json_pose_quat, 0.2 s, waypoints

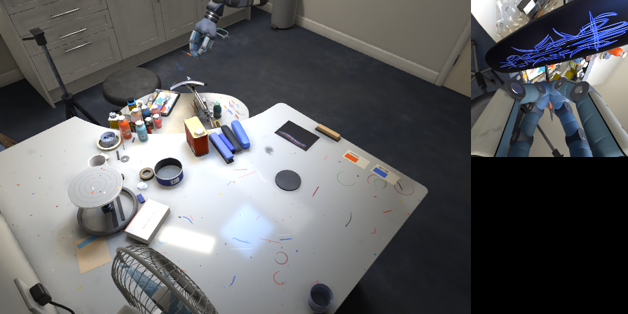R 470 -14 211, 64 -2 -77, 68 -44 58, 0, tips 0 -9 146, 8 -1 146, 1 8 146, -8 0 147. Base. Camera 1318 942 953, -51 -44 -74, -66 76 1
{"arm": {"position": [0.470, -0.014, 0.211], "rotation": [0.188, 0.799, 0.495, 0.285], "gripper": 0.000, "thumb": [0.000, -0.009, 0.146], "index": [0.008, -0.001, 0.146], "middle": [0.001, 0.008, 0.146], "ring": [-0.008, 0.000, 0.147]}, "base": [0.000, 0.000, 0.000]}

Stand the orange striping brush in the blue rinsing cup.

{"arm": {"rotation": [0.189, 0.798, 0.497, 0.285], "thumb": [0.000, -0.005, 0.144], "index": [0.002, 0.000, 0.143], "middle": [0.000, 0.001, 0.143], "ring": [-0.002, 0.000, 0.143]}, "base": [0.002, 0.045, 0.000]}
